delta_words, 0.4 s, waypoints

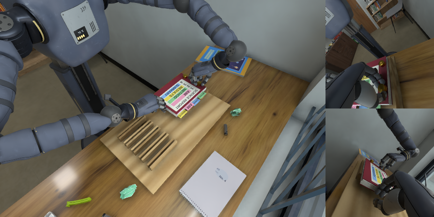R -40 584 468, 40 87 30, 69 -50 52, 8, tips 15 35 124, 21 58 125, 4 58 125, -12 59 122, -28 61 109. L 151 560 592, -1 100 -1, 93 1 -37, 14, tips 15 -31 124, 24 -61 124, 6 -60 124, -10 -43 56, -22 -42 51. Camera 630, -2 78 62, 100 3 0

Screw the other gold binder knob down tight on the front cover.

R away 1 tipaway 0 close 1t500500500i500500500m500500500l500500500 L away 2 tipaway 1 ccw 35 tipright 1 open 7t499503499i500496500m500496500r500500500l501500500
